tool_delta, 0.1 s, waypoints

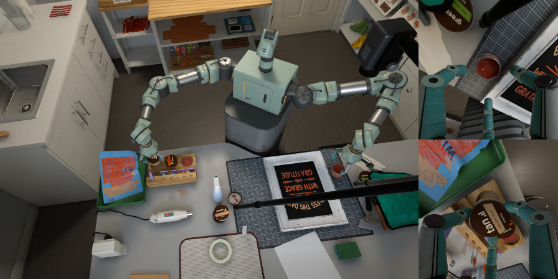R -375 1167 635, 0 100 1, 81 0 58, 64, tips 0 -40 145, 43 14 146, -24 25 144. L 602 1178 571, 0 100 0, -34 0 -94, 85, tips 0 51 147, 44 -25 147, -44 -25 146. Base. Camera 1280, -6 84 53, 100 7 0

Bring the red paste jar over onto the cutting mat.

R500500537500500500484t499520495i468484489m520486491 L500499546500499500501t500500500i500499500m500500500 B500500500
